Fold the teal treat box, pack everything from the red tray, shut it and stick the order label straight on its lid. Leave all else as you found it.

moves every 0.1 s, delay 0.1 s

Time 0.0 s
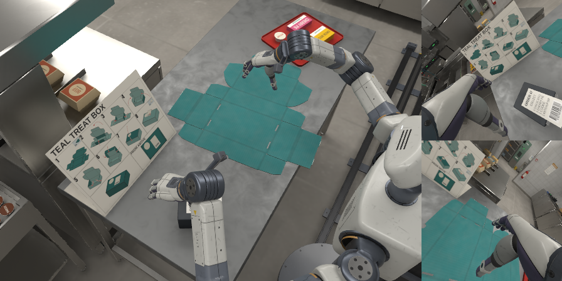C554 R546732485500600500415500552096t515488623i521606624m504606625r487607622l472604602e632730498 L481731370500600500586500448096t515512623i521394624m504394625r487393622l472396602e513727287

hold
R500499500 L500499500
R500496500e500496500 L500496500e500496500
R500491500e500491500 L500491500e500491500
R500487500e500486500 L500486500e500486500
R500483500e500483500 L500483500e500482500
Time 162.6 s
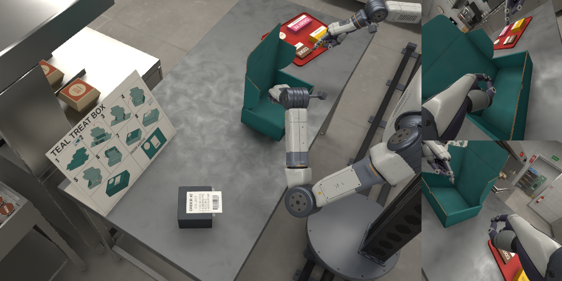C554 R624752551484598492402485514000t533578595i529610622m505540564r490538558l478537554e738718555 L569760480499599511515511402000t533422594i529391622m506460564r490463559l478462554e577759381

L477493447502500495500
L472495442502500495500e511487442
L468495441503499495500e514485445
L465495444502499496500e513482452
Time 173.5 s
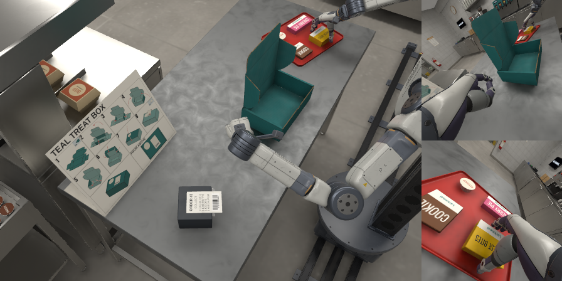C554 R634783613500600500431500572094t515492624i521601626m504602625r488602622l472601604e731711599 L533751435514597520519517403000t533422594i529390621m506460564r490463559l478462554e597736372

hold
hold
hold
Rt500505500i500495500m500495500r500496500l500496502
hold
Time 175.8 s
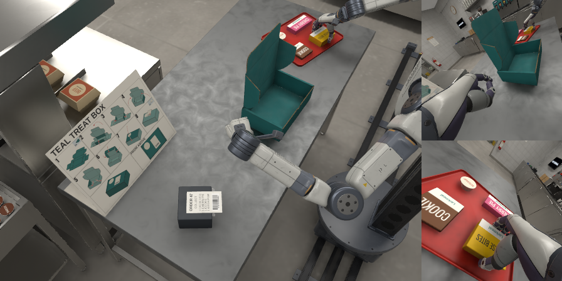C554 R634784612500600500431499573070t516502625i521587625m504587625r488587622l473586609e731711599 L533751435514597520519517403000t533422594i529390621m506460564r490463559l478462554e597736372

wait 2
R500495501l500498500
R500487501
R499474500
R500461498
R499458493
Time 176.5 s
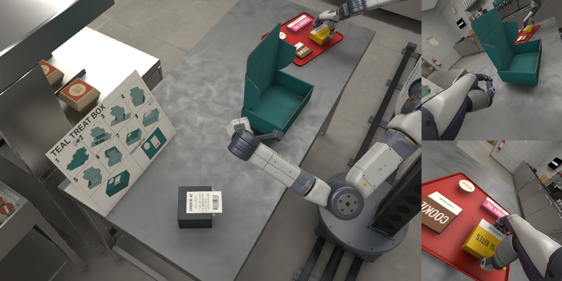C554 R634779613500600500431499573070t516502625i521587625m504587625r488586622l473586609e732710599 L533751435514597520519517403000t533422594i529390621m506460564r490463559l478462554e597736372

R496465485499498499500
R493475473499497499500
R489485458500496500500
R485492445500496500500
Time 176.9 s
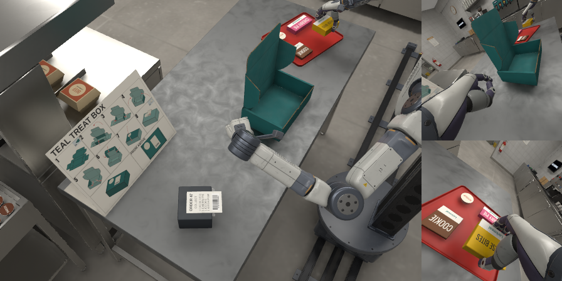C554 R633764606500600500430500571070t516502625i521587625m504587625r488586622l473586609e733707600 L533751435514597520519517403000t533422594i529390621m506460564r490463559l478462554e597736372

R483495433500495500500e467507505
R482495428500494500500
R481495426499494500500
R481496425499494499500
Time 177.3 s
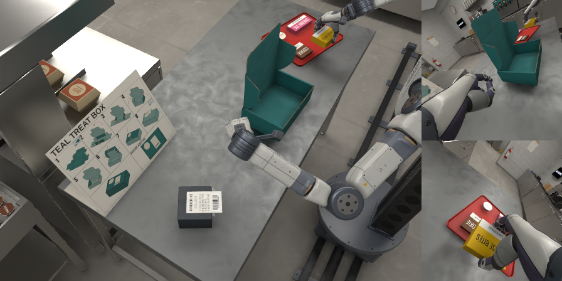C554 R626761580499600501425499566070t516502625i521587625m504587625r488586622l473586609e720710601 L533751435514597520519517403000t533422594i529390621m506460564r490463559l478462554e597736372

R481496426500494499500e433513494
R480496427500494499500t498514501i499493500r500498500l500498500e429512488
R478495429500495500500e425512478
R475497431499496500500e426511470
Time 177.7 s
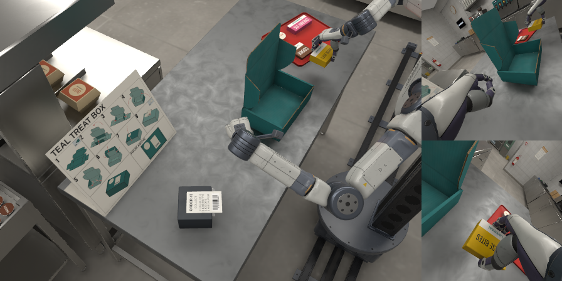C554 R619760548500600500419500559070t516502625i521587625m504587625r487586622l473585609e693716598 L533751435514597520518517403000t533422594i529390621m506460564r490463559l478462554e597736372

R471500434499497500500
R467501441
R463501450
R459501462e458500462
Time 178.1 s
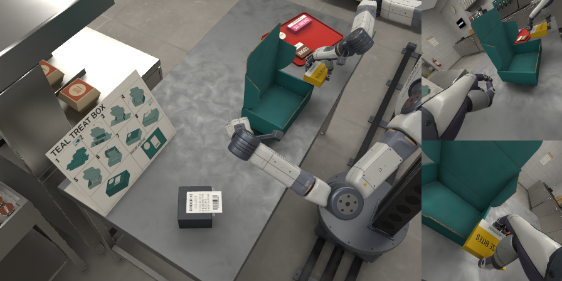C554 R607759521500600500417500556070t516501625i520587625m503586625r487586622l472585609e663721582 L533751435514597520518517403000t533422594i529390621m506460564r490463559l478462554e597736372

R455501472e466495467
R459499481
R469499488
R482499494
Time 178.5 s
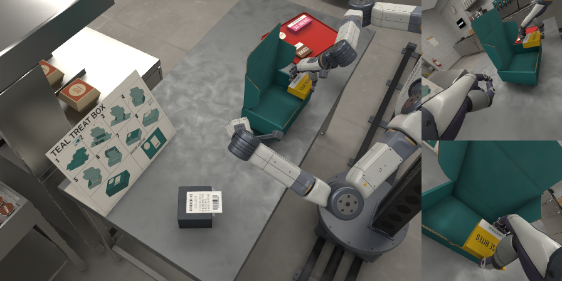C554 R590760507501600500417501556070t516501625i520587625m503586625r487586622l472585609e648720567 L533751435514597520518517403000t533422594i529390621m506460564r490463559l478462554e597736372

R492500498
hold
hold
hold
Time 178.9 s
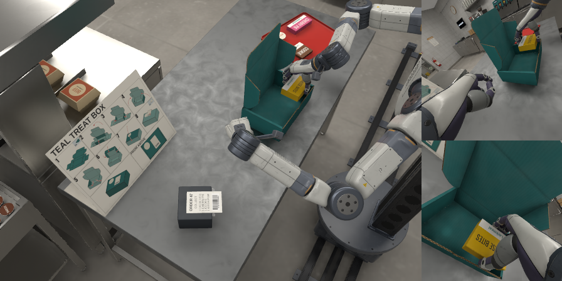C554 R585760505500600499417501556070t516501625i520587625m503586625r487586622l472585609e646720564 L533751435514597520519517403000t533422594i529390621m506460564r490463559l478462554e597736372

R495503503
R490508505
R487514507501501500500
R486520508
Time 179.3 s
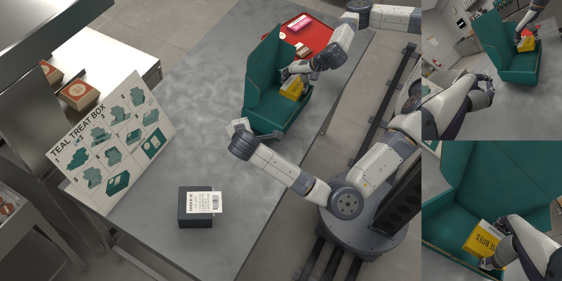C554 R583761506500600499417500556070t516501625i520587625m503586625r487586622l472585609e646721565 L533751435514597520519517403000t533422594i529390621m506460564r490463559l478462554e597736372

R490527505
R496533503e504513498
R500535500e504514498
R500533501t497514500i501493500m501496500r501498500l500499501e504514497
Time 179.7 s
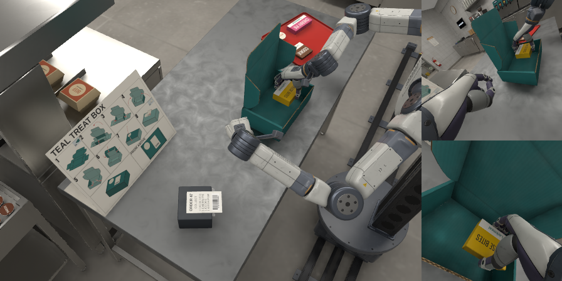C554 R579772508500600500417500556070t516501625i520587625m503586625r487586622l472585609e647725563 L533751435514597520519517403000t533422594i529390621m506460564r490463559l478462554e597736372

R500526500e504513497
R500517500e503508498
R501509499e501504499
hold
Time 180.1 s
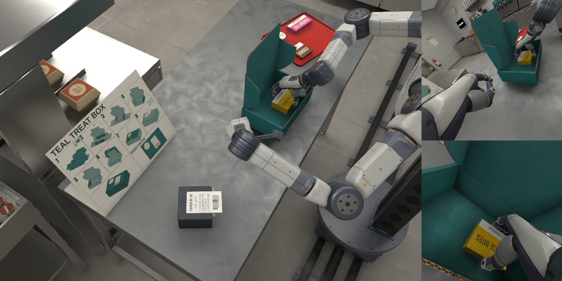C554 R579784509500600500417500556070t515501625i521586626m504587625r488586622l472586609e649730562 L533751435514597520519517403000t533422594i529390621m506460564r490463559l478462554e597736372

R500499500t500514500l500499500
hold
Rt500510501i500495500m500497500r500498500
Rt499503500i500498500m500499500r500499500l500499500
R500500500t499499500i500501500m500501500r500501500l500501500
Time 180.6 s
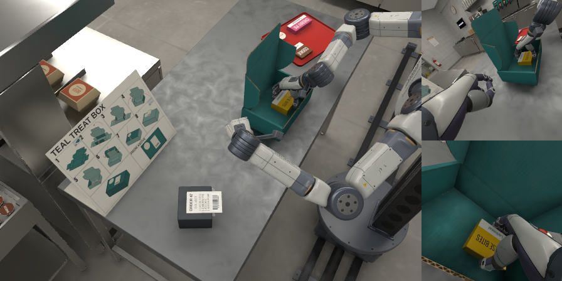C554 R579784508500600500417500556071t515501625i521586626m504587626r488586622l473586609e649730562 L533751435514597520519517403000t533422594i529390621m506460564r490463559l478462554e597736372

Rt499497500i500503500m500503500r500504500l500502500
Rt500496500i500506500m500506500r500506500l499508499
Rt500490499i500514500m500514500r500513500l499514495
Rt500493500r500511500
